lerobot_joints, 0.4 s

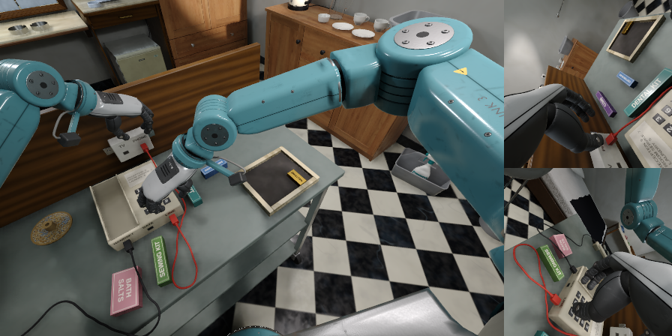R joints 99 16 -109 99 97 -30 -36, 425 82 141, 28 12 -95, -31 95 3, 35, tips 15 22 124, 24 72 125, 7 72 125. L joints 64 27 -42 80 61 -72 -37, 619 152 182, 29 11 -95, -41 91 -2, 33, tips 15 -23 125, 24 -71 126, 7 -71 126. Torso joints 352. Base. Camera 128 -19 554, 62 -17 -77, -26 -97 0
{"right_j1.pos": 99.2, "right_j2.pos": 15.6, "right_j3.pos": -108.5, "right_j4.pos": 98.5, "right_j5.pos": 97.4, "right_j6.pos": -30.4, "right_j7.pos": -36.2, "right_grip.pos": 36, "right_thumb_x.pos": 15.1, "right_thumb_y.pos": 22.1, "right_thumb_z.pos": 124.3, "right_index_x.pos": 24.3, "right_index_y.pos": 71.7, "right_index_z.pos": 125.2, "right_middle_x.pos": 6.6, "right_middle_y.pos": 71.6, "right_middle_z.pos": 125.2, "left_j1.pos": 64.1, "left_j2.pos": 26.6, "left_j3.pos": -41.9, "left_j4.pos": 80.2, "left_j5.pos": 61.2, "left_j6.pos": -72.2, "left_j7.pos": -37.1, "left_grip.pos": 35, "left_thumb_x.pos": 14.7, "left_thumb_y.pos": -22.8, "left_thumb_z.pos": 124.8, "left_index_x.pos": 23.7, "left_index_y.pos": -71.2, "left_index_z.pos": 125.7, "left_middle_x.pos": 6.5, "left_middle_y.pos": -71.0, "left_middle_z.pos": 125.7, "t1.pos": 352.4, "forward.pos": 0.0, "left.pos": 0.0, "turn_left.pos": 0.0}

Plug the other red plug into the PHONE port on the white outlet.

{"right_j1.pos": 102.5, "right_j2.pos": 33.6, "right_j3.pos": -113.1, "right_j4.pos": 110.3, "right_j5.pos": 87.0, "right_j6.pos": -21.6, "right_j7.pos": -16.7, "right_grip.pos": 54, "right_thumb_x.pos": 15.1, "right_thumb_y.pos": 12.9, "right_thumb_z.pos": 124.2, "right_index_x.pos": 24.3, "right_index_y.pos": 80.1, "right_index_z.pos": 125.1, "right_middle_x.pos": 6.6, "right_middle_y.pos": 79.9, "right_middle_z.pos": 125.2, "left_j1.pos": 55.0, "left_j2.pos": 34.5, "left_j3.pos": -35.5, "left_j4.pos": 93.1, "left_j5.pos": 62.7, "left_j6.pos": -68.5, "left_j7.pos": -27.4, "left_grip.pos": 54, "left_thumb_x.pos": 14.7, "left_thumb_y.pos": -13.9, "left_thumb_z.pos": 124.8, "left_index_x.pos": 23.7, "left_index_y.pos": -79.9, "left_index_z.pos": 125.7, "left_middle_x.pos": 6.5, "left_middle_y.pos": -80.0, "left_middle_z.pos": 125.6, "t1.pos": 351.8, "forward.pos": 0.0, "left.pos": 0.0, "turn_left.pos": 0.0}
